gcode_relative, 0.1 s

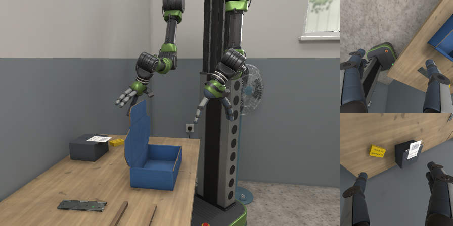R 592 -9 174, 63 -9 -77, 67 57 48, 126, tips 0 -75 146, 12 74 147, -12 74 147. L 413 357 164, -2 -3 -100, 90 -43 -1, 126, tips 0 75 145, 12 -74 147, -12 -74 147. Base. Camera 1174 923 396, -66 -72 -22, -73 68 0

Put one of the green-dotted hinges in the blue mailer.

T1 G91 G1 X0.4 Y0.2 Z-0.2
T2 G91 G1 X0.3 Y0.2 Z-0.2
M100 (base) 16.8 22.9 -1.2
